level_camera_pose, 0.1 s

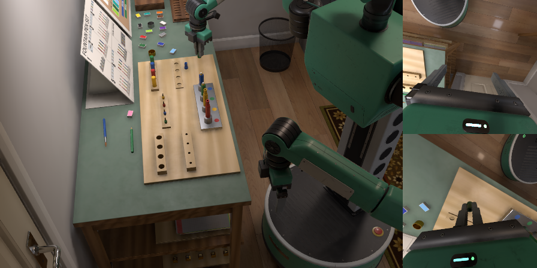R -51 1151 1526, 0 100 0, 72 0 -70, 12. L 157 986 702, 0 100 0, 13 0 -99, 110. Base. Camera 1230, -3 73 68, 100 4 0
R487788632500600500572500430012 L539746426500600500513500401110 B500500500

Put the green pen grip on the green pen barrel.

R488784623500600499595499468000
